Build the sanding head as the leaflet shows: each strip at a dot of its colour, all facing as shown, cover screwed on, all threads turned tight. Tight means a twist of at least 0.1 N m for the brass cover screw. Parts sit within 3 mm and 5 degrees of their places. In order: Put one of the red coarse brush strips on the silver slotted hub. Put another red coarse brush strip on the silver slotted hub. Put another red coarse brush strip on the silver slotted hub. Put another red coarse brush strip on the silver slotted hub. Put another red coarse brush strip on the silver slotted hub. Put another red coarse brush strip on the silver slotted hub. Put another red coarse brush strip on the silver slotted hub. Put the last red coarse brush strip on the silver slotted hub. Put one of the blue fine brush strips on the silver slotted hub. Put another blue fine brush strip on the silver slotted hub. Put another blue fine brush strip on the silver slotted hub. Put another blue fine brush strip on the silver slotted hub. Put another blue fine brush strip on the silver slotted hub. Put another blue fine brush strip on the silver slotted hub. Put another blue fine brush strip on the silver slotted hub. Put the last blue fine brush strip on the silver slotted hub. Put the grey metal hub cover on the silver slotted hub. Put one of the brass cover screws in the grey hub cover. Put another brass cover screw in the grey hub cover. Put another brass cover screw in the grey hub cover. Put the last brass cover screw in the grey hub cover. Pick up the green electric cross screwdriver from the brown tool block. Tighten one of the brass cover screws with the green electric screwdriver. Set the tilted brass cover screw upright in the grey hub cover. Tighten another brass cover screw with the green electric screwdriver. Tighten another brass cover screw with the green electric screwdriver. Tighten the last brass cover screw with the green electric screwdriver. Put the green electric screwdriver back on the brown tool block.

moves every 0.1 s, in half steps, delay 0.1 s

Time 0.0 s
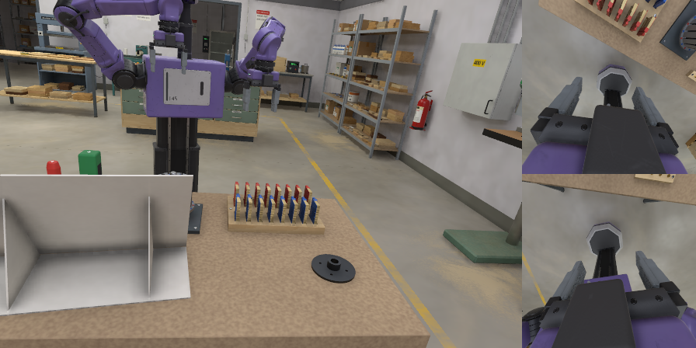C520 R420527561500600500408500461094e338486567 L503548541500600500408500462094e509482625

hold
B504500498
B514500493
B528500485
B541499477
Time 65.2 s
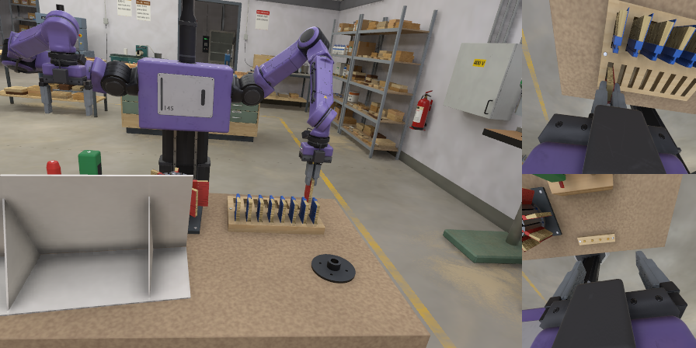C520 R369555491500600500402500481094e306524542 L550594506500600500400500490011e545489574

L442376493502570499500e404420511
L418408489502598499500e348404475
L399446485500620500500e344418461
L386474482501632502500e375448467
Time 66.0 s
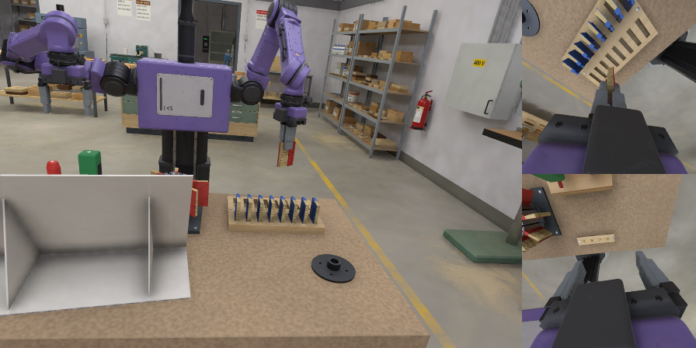C520 R368555491500600500402500481094e306524542 L524568502501600500446500584011e515470574

L382500483501642502500
L382500483499640503500
L382500483499638503500
L385500484499638503500
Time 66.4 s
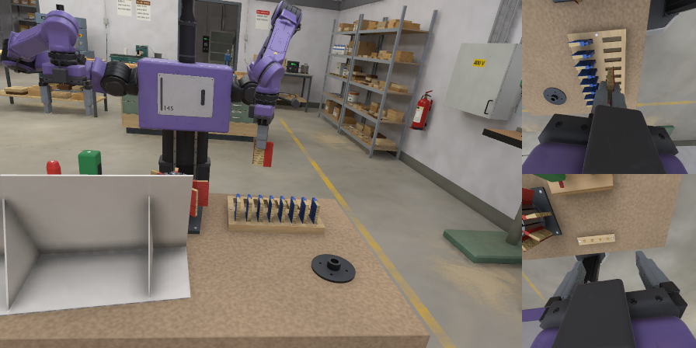C520 R368555491500600500402500481094e306524542 L504568500501600500526499597011e520473571

L385500484499638503500
L385500484501640502500
L383500485501640502500
L383500485501638502500
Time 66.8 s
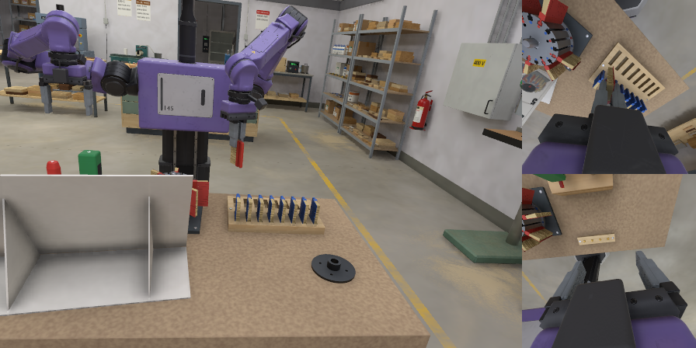C520 R369555491500600500402500481094e306524542 L485568497501600500587499549011e523477563

L388500485501634502500
L395502486501626502500
L414518489499604503500
L432534491499578503500
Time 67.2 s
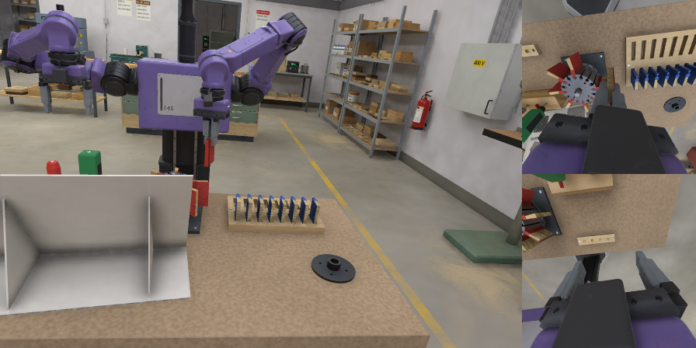C520 R368555491500600500402500481094e306524542 L467568495501600500596499472011e521484550

L460542494499548503500
L479538497501526502500
L493526499
hold
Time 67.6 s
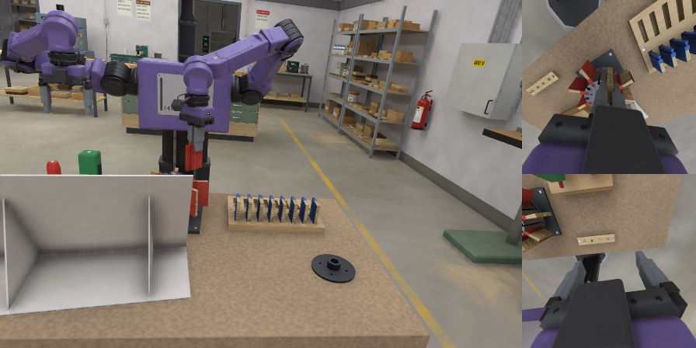C520 R368555491500600500402500481094e306524542 L458574493500600500580500440011e519489543

hold
hold
hold
L503502501
L503504501
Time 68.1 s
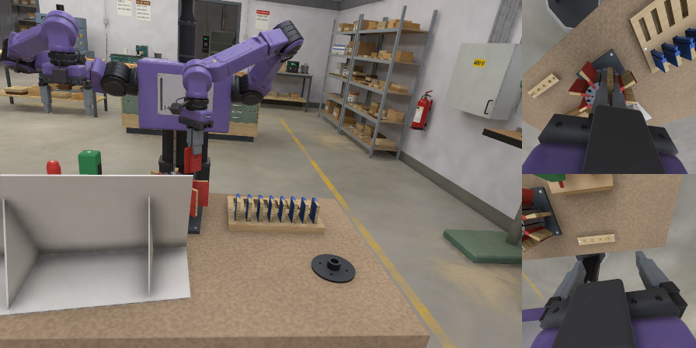C520 R368555491500600500402500481094e306524542 L457576493500600500579500439011e518490542

L503510501498498501500
L500518500
L500534500
L498550501500500500500
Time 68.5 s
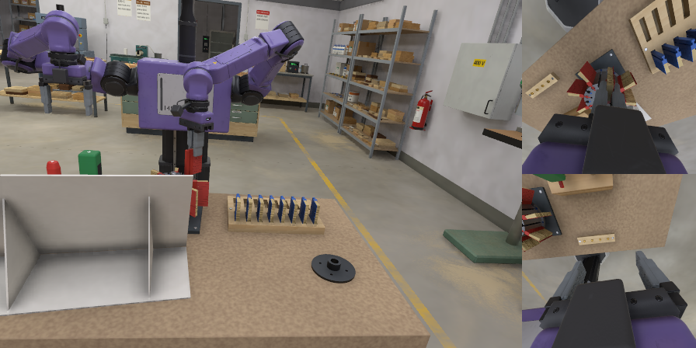C520 R368555491500600500402500481094e306524542 L458578493500600500580500440011e519490542

L500570500
L500582500
L500580500
L500566500
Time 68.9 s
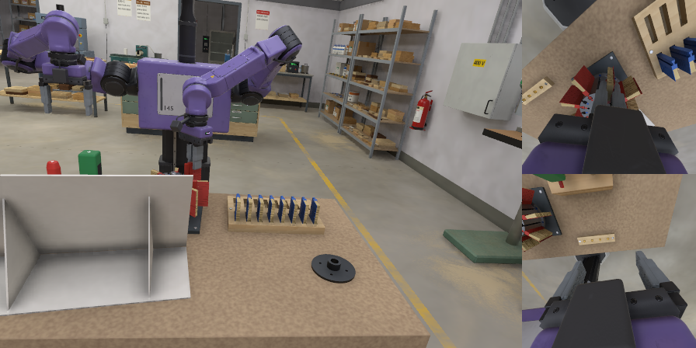C520 R368555491500600500402500481094e306524542 L457589493500600500580500439011e517494538

L500544500
L500528500
hold
hold
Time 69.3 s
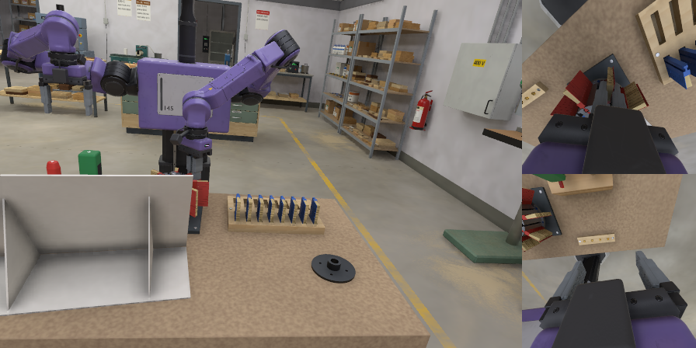C520 R368555491500600500402500481094e306524542 L457597493500600500580500439011e516497534

hold
hold
L500500500500500500510
L500500500500500500504
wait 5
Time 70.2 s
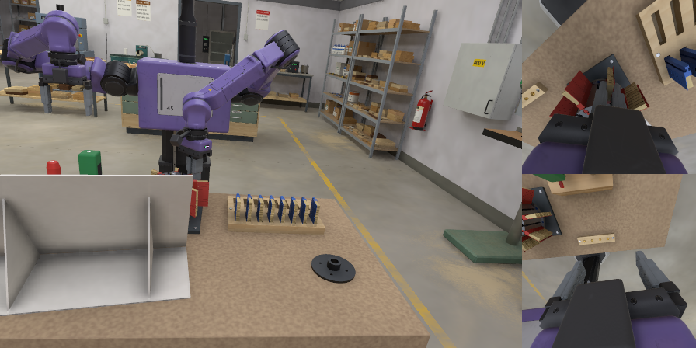C520 R368555491500600500402500481094e306524542 L457597493500600500580500439015e516497534

hold
L500486500
L500462500
L500438500
L501422502
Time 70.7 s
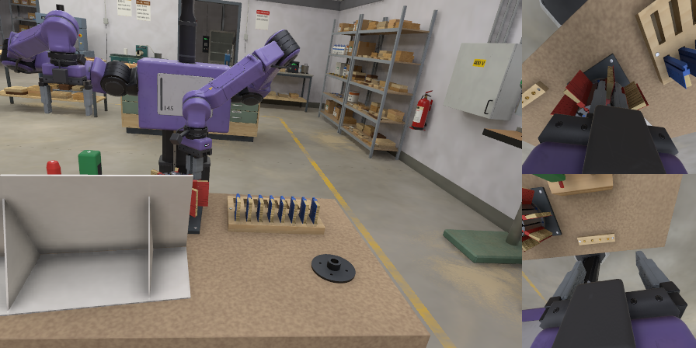C520 R368555491500600500402500481094e306524542 L457595493500600500580500439015e516496535

L504430500500488500500
L509452496500470500500
L518476492500442500500
L529492487502410499500
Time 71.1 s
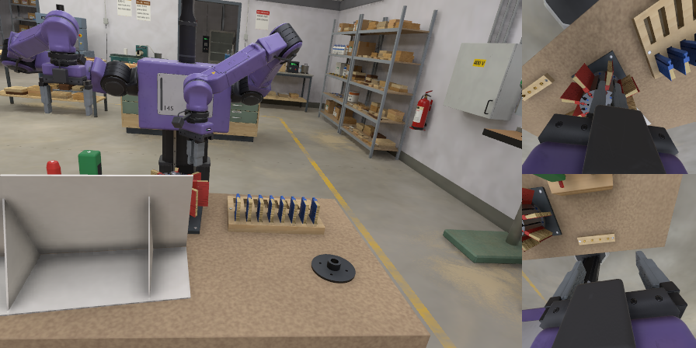C520 R368555491500600500402500481094e306524542 L458584493500600499583500444015e517491540

L538498483502384499512
L544500480500368500500
L545500479499360498500
L547498478499358498500
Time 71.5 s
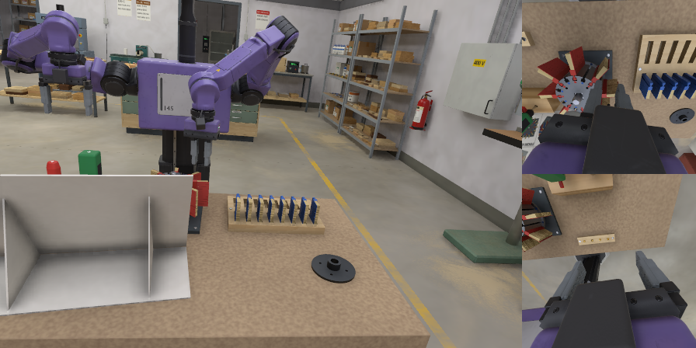C520 R368555491500600500402500481094e306524542 L463583491500600500600500500027e514486543

L547498478499356498500
L547498478500356500500
L545500479500358500500
L545500479499358498500
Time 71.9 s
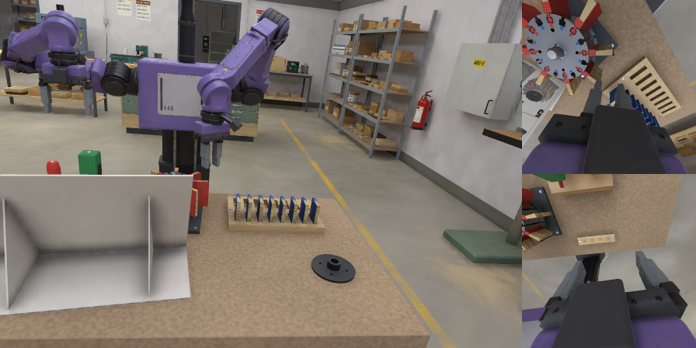C520 R368555491500600500402500481094e306524542 L471583487500600500567500574027e506481547

L546500477499358498500
L547498478499358498500
L545498479500358500500
L545500479500358500500
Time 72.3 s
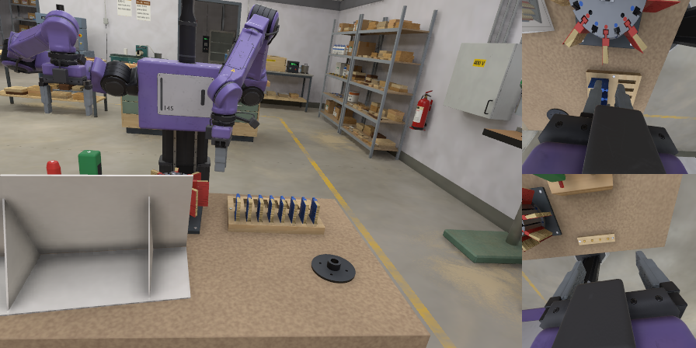C520 R368555491500600500402500481094e306524542 L479583483500600500491500600027e498478548

L545500479500356500500
L547500478502356499500
L544506480502362499500
L540520482500374500500e479518479
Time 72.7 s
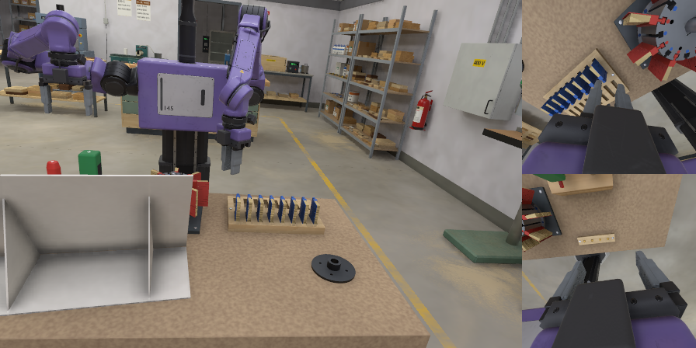C520 R368555491500600500402500481094e306524542 L487583480500600501420500560027e490479548

L533546485499396498500e488526468
L525578488499424498500e498538457
L516598493500452500500e510546449
L507604497e516548449
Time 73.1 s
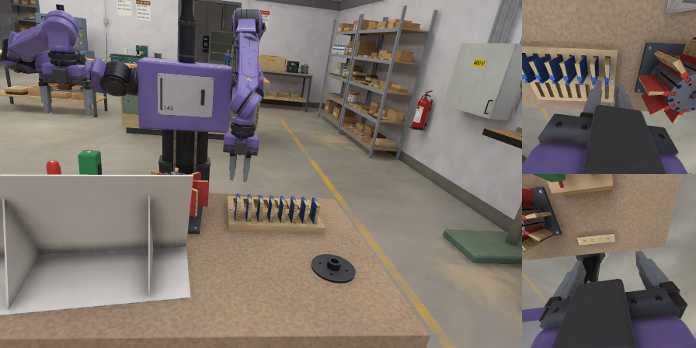C520 R368555491500600500402500481094e306524542 L493589477500600501400500500027e487483543

L502590499e514542458
L501568502e506532469
L501542502e502520481
Le500510491
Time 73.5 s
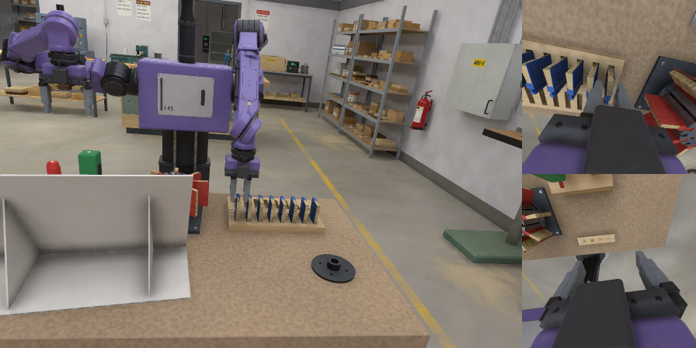C520 R369555491500600500402500481094e306524542 L494605477499600501401499489027e489490535

hold
hold
hold
L498500501500500500473
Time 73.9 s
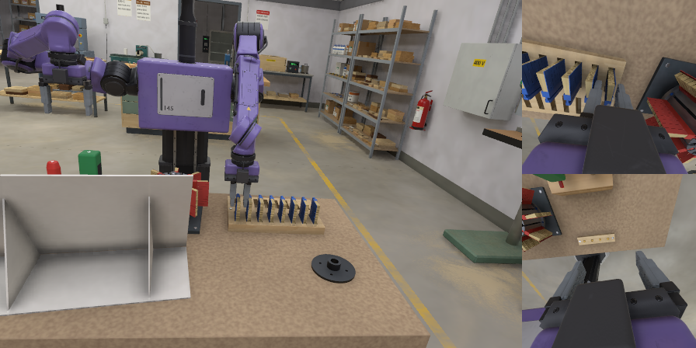C520 R368555491500600500402500481094e306524542 L494607477499600501401500490027e489492534

hold
hold
L500500500
L500496500
L502478499
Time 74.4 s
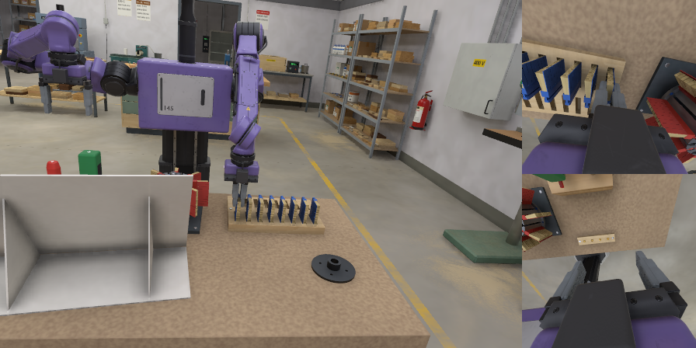C520 R368555491500600500402500481094e306524542 L493607477500600501401500490011e489492534

L502454499
L500412500
L498376501500498500500
L488352499500488500500
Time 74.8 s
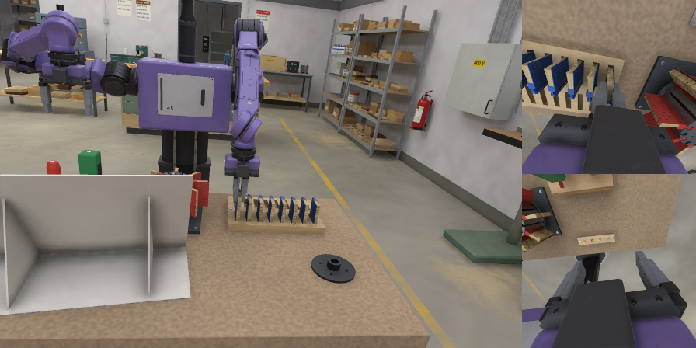C520 R368555491500600500402500481094e306524542 L494601477499600501401500489011e489488537

L477348497502472499500
L453370493502446499500e482462552
L431398489502420499500e490476535
L412436485500396500500e498490514
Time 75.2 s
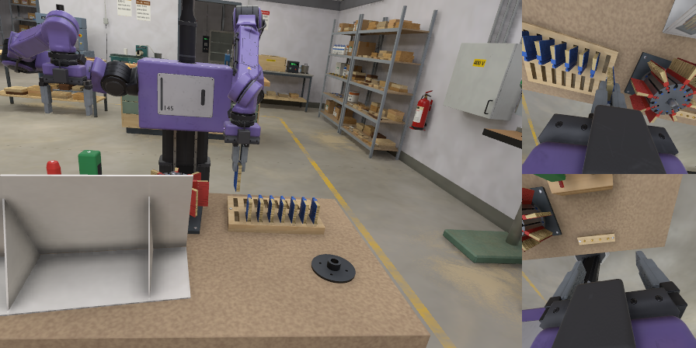C520 R368555491500600500402500481094e306524542 L490577476500600500403500476011e486479548

L403464485500384500500e497502499
L403488485500384500500e498510486
L410502486500392500500e497516479
L429518488498414501500e496518477
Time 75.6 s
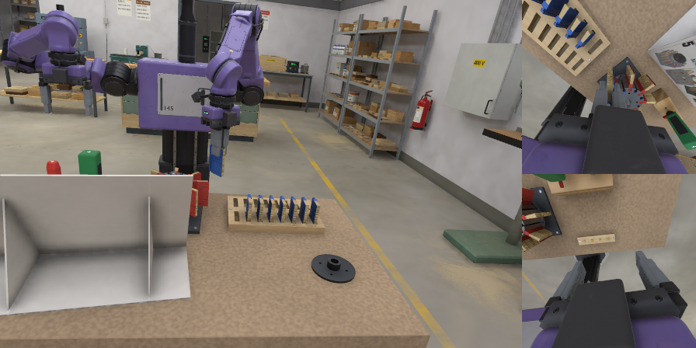C520 R368555491500600500402500481094e306524542 L475569474500600501435501424011e485478549

L448534493498436501500e496520476
L470538496498462501500e495516480
L484534499e495512485
L496520500500494500500e498506490
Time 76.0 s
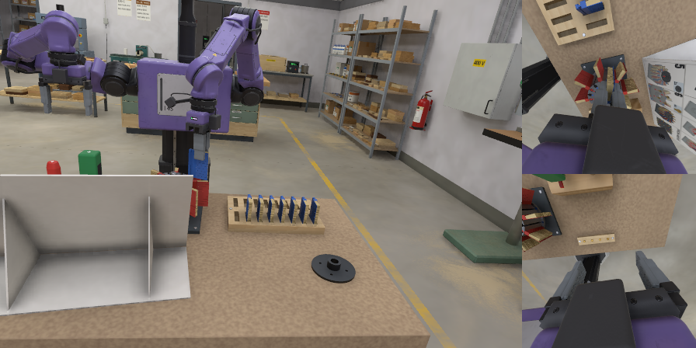C520 R368555491500600500402500481094e306524542 L465573472500600500472500404011e484481545

hold
hold
hold
L500502500
L500504500
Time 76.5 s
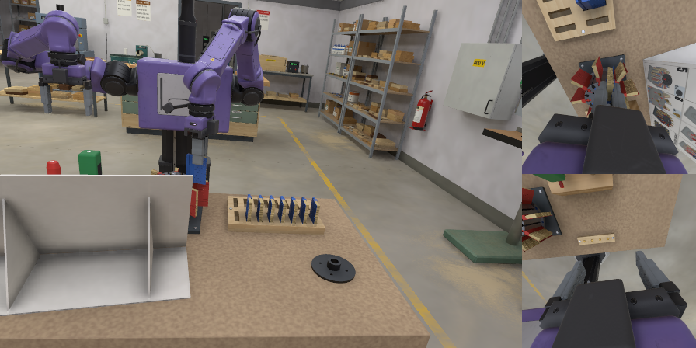C520 R368555491500600500402500481094e306524542 L464576472500600500474500403011e484482544

L500510500
L501518502
L501534502
L501550502e508518479
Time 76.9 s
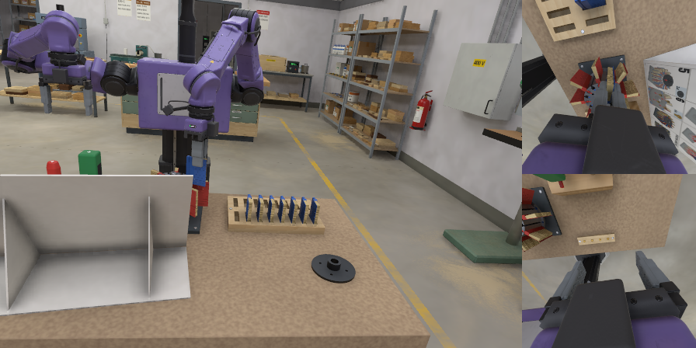C520 R368555491500600500402500481094e306524542 L464578472500600500474500403011e484483543

L500570500e515526469
L500582500e511532466
L500580500
L500566500
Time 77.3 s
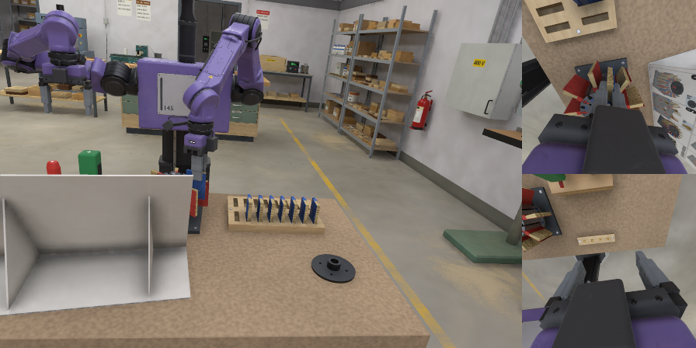C520 R368555491500600500402500481094e306524542 L464589472500600501474501403011e485487539

L500544500
L500526500
L500514500
hold
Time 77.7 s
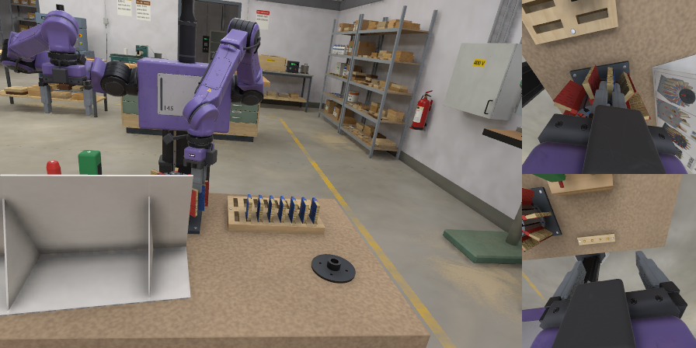C520 R368555491500600500402500481094e306524542 L464597472500600500474500403011e485491536

hold
hold
hold
L500500500500500500510
L500500500500500500504
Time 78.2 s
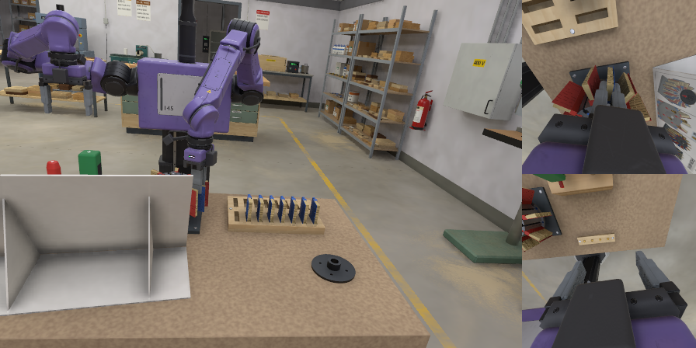C520 R368555491500600500402500481094e306524542 L464597472500600500474500403011e484491535

hold
hold
L500486500
L500464500
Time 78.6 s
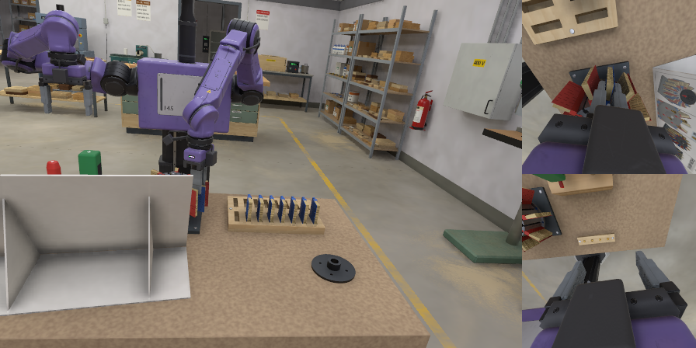C520 R368555491500600500402500481094e306524542 L464597472500600500474500403015e484491535

L500440500
L501424502
L510430502500508500500
L524450504501522502500
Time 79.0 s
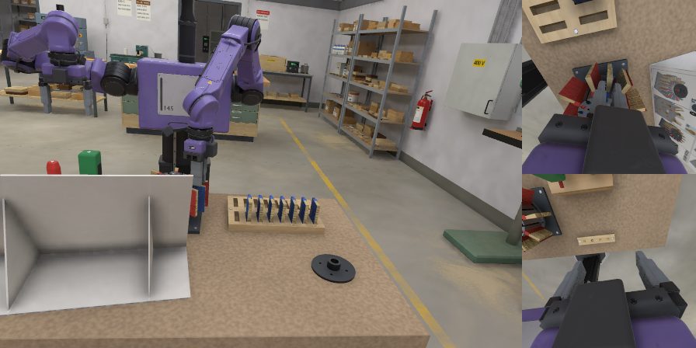C520 R368555491500600500402500481094e306524542 L464589472500600500474500403015e485487538

L552474507501548502500
L585490512501576502500e590490510
L615498516500602500512e618496512
L634500518500620500500e637504517
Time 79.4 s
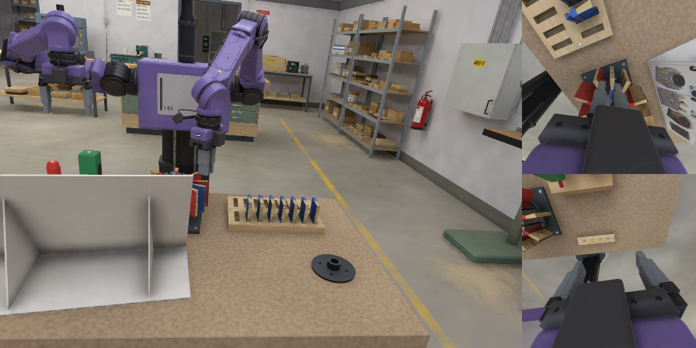C520 R368555491500600500402500481094e306524542 L471583473499600500453500412015e493484541

L634512520500622500500e634516518
L622528517500612500500e621528515
L597556515502590499500e593540502
L566584510502564499500e561548485
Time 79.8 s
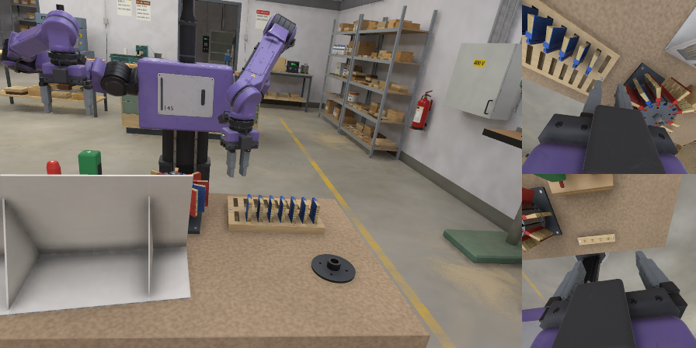C520 R369555491500600500402500481094e306524542 L493584476499600500408499461027e515486544

L538600507501538497500e532550470
L519600502499518498500e512546464
L507582501
L503560501
